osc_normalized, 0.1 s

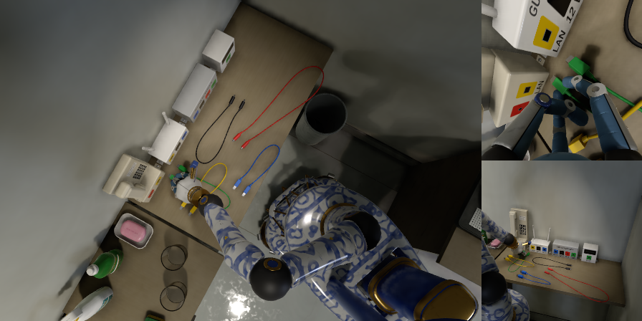R 546 329 16, 63 19 -75, -72 -22 -66, 20, tips 0 28 102, 14 2 147, -13 0 146. Base. Camera 332 203 1360, 9 -7 -99, -64 -77 -1

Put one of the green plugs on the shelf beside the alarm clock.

[0.000, 0.000, 0.000, 0.000, 0.000, 0.000, 0.92, 0.000, 0.000, 0.000, 0.000, 0.000, 0.000, 0.000, 0.000, 0.000, 0.000, 0.000, 0.000]
